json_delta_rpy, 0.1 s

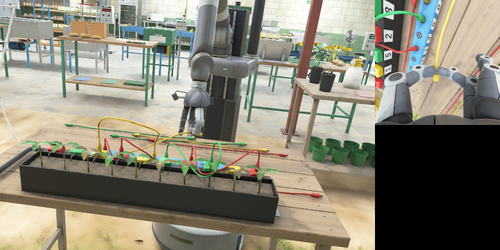R 549 112 113, 27 10 -96, -77 -58 -28, 1, tips 0 -16 158, 30 98 175, 0 8 160, -30 101 174. Base. Camera 1640 534 572, -87 -36 -34, -41 91 9

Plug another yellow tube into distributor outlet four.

{"arm": {"position": {"x": 7.4, "y": -1.7, "z": 6.4}, "rotation": {"roll": -2.3, "pitch": -3.2, "yaw": -0.9}, "grip": 0.00, "middle": {"middle_x": 0.0, "middle_y": -1.0, "middle_z": -1.0}, "ring": {"ring_x": 0.0, "ring_y": -1.1, "ring_z": 0.2}}}
